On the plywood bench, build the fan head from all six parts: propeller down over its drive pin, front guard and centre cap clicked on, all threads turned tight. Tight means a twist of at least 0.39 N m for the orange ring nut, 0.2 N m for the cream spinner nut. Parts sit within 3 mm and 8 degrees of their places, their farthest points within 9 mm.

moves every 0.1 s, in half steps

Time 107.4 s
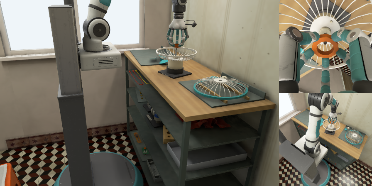C524 R559569593500600500401500486049t500468646i531490646m519526646r481527646l469490646e478457556

R496560502503480501500
R497554497501484502500
R498540496500488500500
R498522496501492497500
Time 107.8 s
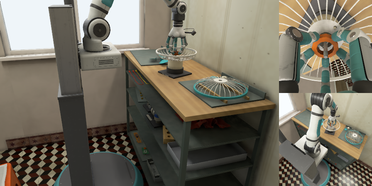C524 R559580594500600500403499474049t500468646i531490646m519526646r481527646l469490646e483459558

R498506496502496499500
hold
R499498498500500500500
hold
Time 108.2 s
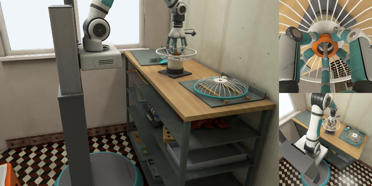C524 R559581594500600500404500473049t500468646i531490646m519526646r481527646l469490646e483459558

hold
R498500496
R500504496
R500508496
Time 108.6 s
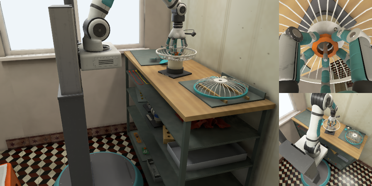C524 R559581593500600500404500473049t500468646i531490646m519526646r481527646l469490646e483460558

R499508498
R499508498
R499508498
R498508496
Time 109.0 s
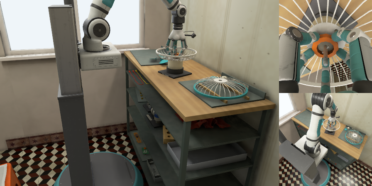C524 R559584593500600500404500473049t500468646i531490646m519526646r481527646l469490646e485460559

R499506498
R499506498t500515494i479504491r511480490
hold
hold
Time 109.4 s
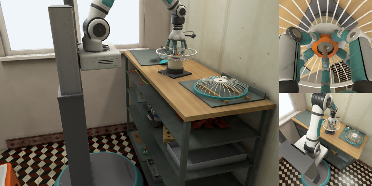C524 R559584593500600500404500473049t500468646i531490646m519526646r481527646l469490646e485460559

R499504498500516500500
R499502498500536500500
R499502498500564500500
R499502498500588500500
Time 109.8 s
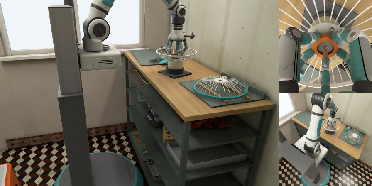C524 R559584593500600500400500508049t500468646i531490646m519526646r481527646l469490646e485460559

R499502498500602500500
R499504498500604500500
R499504498500604500500
R499502498500604500500
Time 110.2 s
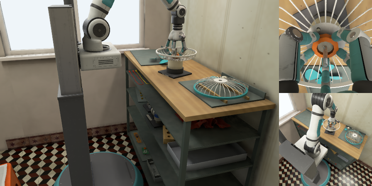C524 R559584593500600500433500575049t500468646i531490646m519526646r481527646l469490646e485460559

R501502497500604500500
R501504497500604500500
R501502497500604500500
R501502497500604500500
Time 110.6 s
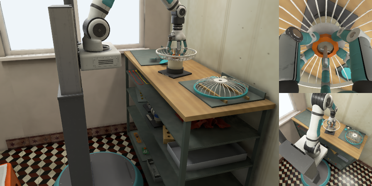C524 R559584594500600500504500600049t500468646i531490646m519526646r481527646l469490646e485460559

R501504497500606500500
R501502497502606499500
R500502496502604499500
R500504496500604500500
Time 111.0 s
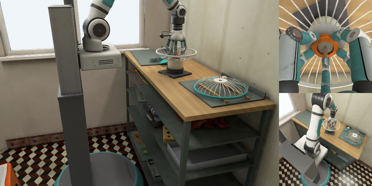C524 R559584594500600500572500569049t500468646i531490646m519526646r481527646l469490646e485460559

R499504498500604500500
R498502496500604500500
R498502496500604500500
R498504496500604500500
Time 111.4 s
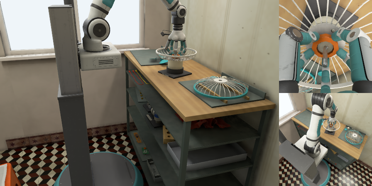C524 R559584594500600500600500499049t500467646i531490646m519526646r481527646l469490646e485461559

R498502496500604500500
R498502496500604500500
R498504496500604500500t500515493m487484491r510480490l520507491
R498502496499606498500
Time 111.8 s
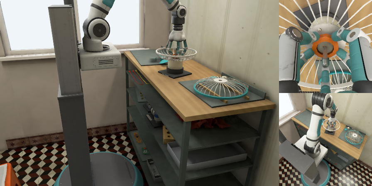C524 R559584594500600500571500430049t500467646i531490646m519526646r481526646l469490646e485461559

R498502496500606500500
R498502496500604500500
R498502496500604500500
R499502498500604500500
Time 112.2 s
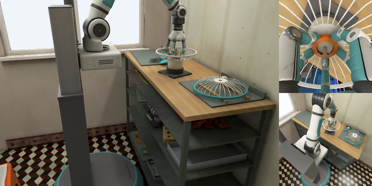C524 R559584593500600500502500400049t500467646i531490646m518526646r480526646l469490646e485461559

R499502498500604500500
R499502498500604500500
R499502498500604500500
R499502498500590500500
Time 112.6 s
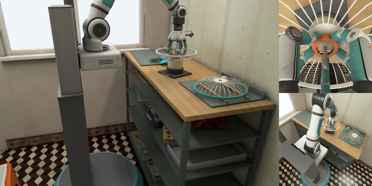C524 R559585593500600500433500426049t500467646i531490646m518526646r480526646l469490646e485461559

R499502498500568500500
R499502498500540500500
R499502498500516500500
hold
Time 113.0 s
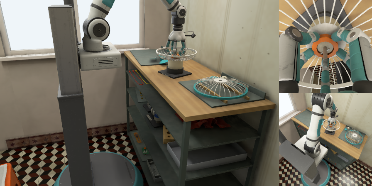C524 R559585593500600500417500444049t500467646i531490646m518526646r480526646l469490646e485461559

R499502498500502500500
hold
Rm489484492r510481491
Rt500507498i490502497m495492497r505491497l510504497
R499500498t500499500i499500500m499500500r500499500l500500501
R499498498500498500500i501500500m500501500r499500500l499500500
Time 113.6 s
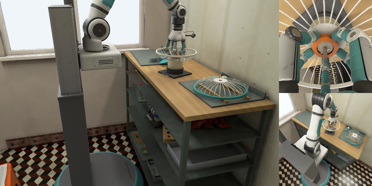C524 R559584593500600500417500445051t500466646i532490647m519527646r480528647l468489647e485461559

R499496498r500500499
R499496498500494500500t500500499i500499499m500500499r500500499l500500499
R499496498500490500500t500499500i501499500m501500500r499501500l499500500
R499496498500478500500t500498500i502498500m501501500r499501500l498499500
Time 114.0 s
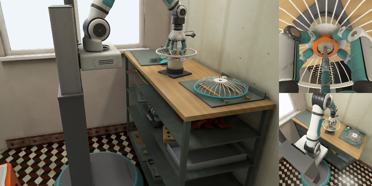C524 R559584594500600500420500439054t500465646i533490647m520529646r479529647l466489647e485461559

R498498496500460500500m502501500
R497498497500436500500t500499500i501499500
R497498497500412500500
R499498498502400499500t500499500i501500500m501501500
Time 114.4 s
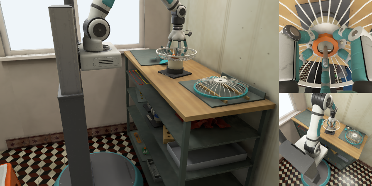C524 R559584594500600500463500407057t500464646i535489647m521529646r478530647l465488647e485460559

R499498498502396499500r500501500
R498498496500394500500l499500500
R498498496500394500500t500499501
R499498498500394500500
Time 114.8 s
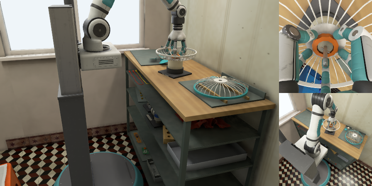C524 R559584594500600500539500408059t500463646i535489647m522530646r478530647l464488647e485460559

R499498498500394500500
R498500496500394500500
R498500496500394500500
R498498496500396500500
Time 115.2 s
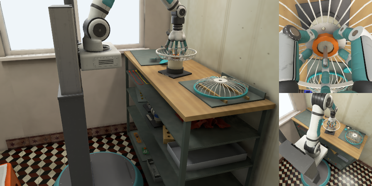C524 R559584593500600500593500464059t500462647i536489647m522530646r478530647l464488647e485460559

R499498498500396500500
R499498498501394502500
R499498498501394502500
R498498496500394500500
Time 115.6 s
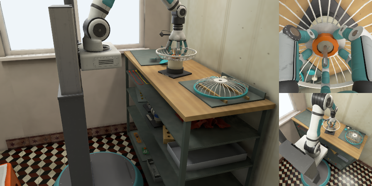C524 R559584594500600500591500540059t500462647i536489647m522530646r478530647l464488647e485460559

R498498496500394500500
R497498499500394500500
R499498498500394500500
R498498496500394500500
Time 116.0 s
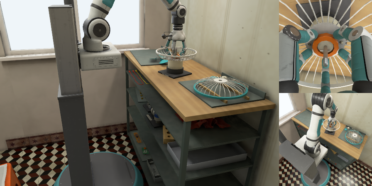C524 R559584594500600500535500594059t500462647i536489647m522530646r478530647l464488647e485460559

R498498496500396500500
R499498498502396499500
R499498498502394499500
R498498496500394500500
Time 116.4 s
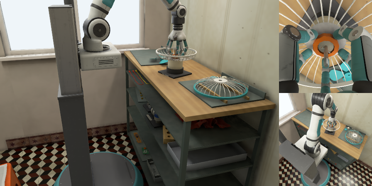C524 R559584593500600500458500591059t500462647i536489647m522530646r478530647l464488647e485460559

R497498497500394500500
R497498499500394500500
R499498498500394500500
R499498498500394500500
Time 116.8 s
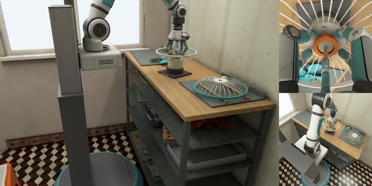C524 R559584594500600500406500534059t500462647i536489647m522530646r478530647l464488647e485460559

R498498496500396500500
R498498496500412500500
R498498496502436499500
R499500498502462499500
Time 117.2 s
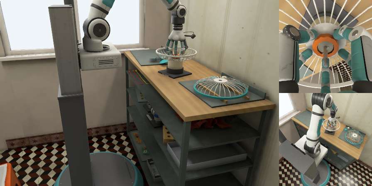C524 R559584594500600500403500477059t500462647i536489647m522530646r478530647l464488647e485460559

R498498496500484500500
R499498498
hold
Rt500501500i499500500
Rt500505500i496501500m498497500r502497500l504501500
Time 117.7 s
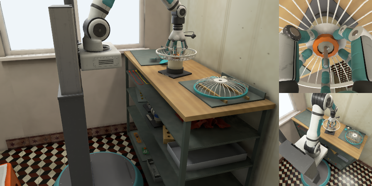C524 R559584594500600500404500473058t500463647i535489647m522530646r478530647l464488647e485460559

Rt500506500i495502500m497496500r503496500l505502500
R498498496500506500500t500506500i495502500r503496500l505502500
R498498496500510500500i495502500m501500500r503496500l505502500
R498498496500526500500t500505498i494502498m497495498r503495498l506502498
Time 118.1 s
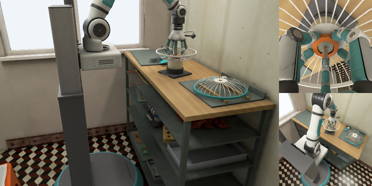C524 R559584594500600500402500479052t500467647i532490647m521529647r480528647l467490647e485460559

R498500496500548500500t500510495i486504494m491488494r508488494l514504494
R498500496500572500500t500516493i479507490m486482491r512482490l521506490
R497498497500592500500t500516493i479507490m486482491r513482490l521506490
R497498499500602500500m487483491
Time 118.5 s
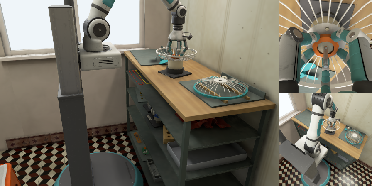C524 R559584593500600500407500536049t500468646i530490647m519527646r481527646l468490646e485460559

R499498498500604500500i480508490
R499498498499604498500r512482491
R499498498499604498500
R499498498502606499500
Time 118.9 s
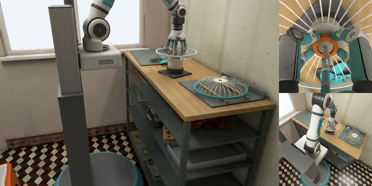C524 R559584593500600500459500591049t500468646i530490647m519527646r481527646l469490646e485460559

R499498498502606499500
R499498498500604500500
R499498498500604500500
R499498498500606500500
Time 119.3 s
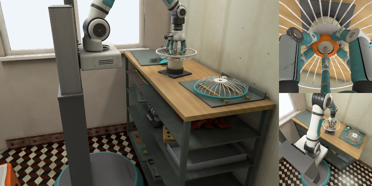C524 R559584593500600500536500593049t500468646i530490647m519527646r481527646l469490646e485460559

R499498498499606498500
R499498498499604498500
R501498497500604500500
R501498497500606500500
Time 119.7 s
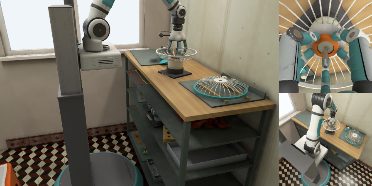C524 R559585594500600500591500541049t500468646i530490647m519527646r481527646l469490646e485461559

R501498497500606500500
R501498497500604500500
R501498497500604500500
R501498497499606498500i480509490r512483491l521505491
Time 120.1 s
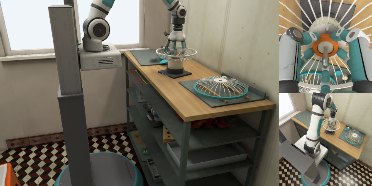C524 R559585594499600500594500465049t500468646i530490646m519527646r481526646l469490646e485461559

R501498497499606498500
R500498496500604500500
R500498496500604500500
R500498496500606500500
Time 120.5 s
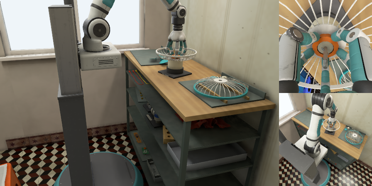C524 R559585594500600500541500409049t500468646i530490646m519527646r481526646l469489647e485461559

R498498496500606500500
R498498496500604500500
R498498496500604500500
R498498496500604500500
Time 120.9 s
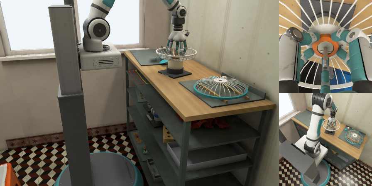C524 R559585594500600500465500406049t500468646i530490646m519527646r481526646l469489647e485461559

R498498496500604500500
R498498496500590500500
R498498496500568500500
R498498496500540500500
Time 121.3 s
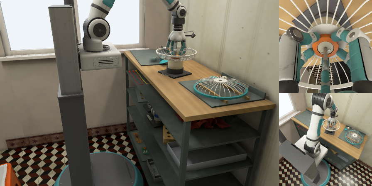C524 R559585594500600500421500439049t500468646i530490646m519527646r481526646l469489647e485461559

R498498496500516500500
Rm489483492l521506490
hold
Rt500514494i481508491m490484493
Rt500507497i491504496m495492497r506492496l510503496
Rt500499500i499500500m499500500r500500501l500500501
R498496496500498500500i501500500m500501500r500501500l499500500
Rr500501500
